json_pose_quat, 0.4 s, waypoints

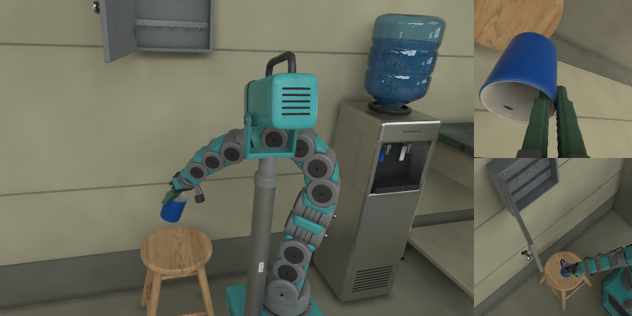R 349 360 715, 44 44 -79, -50 85 20, 7. Camera -747 437 1361, 88 -26 -39, -26 -96 5
{"arm": {"position": [0.349, 0.360, 0.715], "rotation": [0.277, -0.217, 0.920, 0.173], "gripper": 0.007}}

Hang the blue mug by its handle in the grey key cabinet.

{"arm": {"position": [0.374, 0.340, 0.857], "rotation": [0.357, -0.246, 0.844, 0.316], "gripper": 0.000}}
